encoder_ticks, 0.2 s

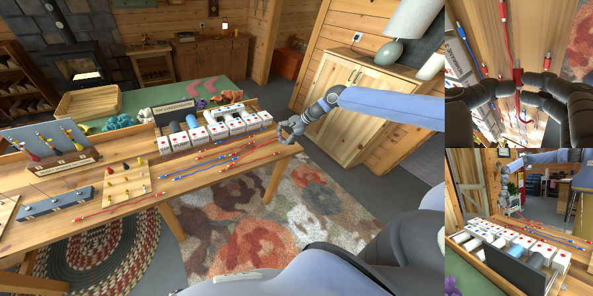R joints 79 79 -94 100 -51 7 -72, 724 -543 111, 34 34 -88, -93 0 -36, 6, tips 0 -16 158, 15 13 161, -15 12 160. Torso joints 760. Base. Head -16 46. Camera 117 -16 765, 67 -19 -71, -28 -96 0
2951,2947,982,3191,1473,2132,1232,6,0,-16,158,15,13,161,-15,12,160,760,0,0,2048,1866,2570

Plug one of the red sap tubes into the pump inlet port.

2882,3007,989,3196,1703,2294,1230,0,0,-9,155,15,5,157,-15,7,157,760,0,0,2048,1866,2570
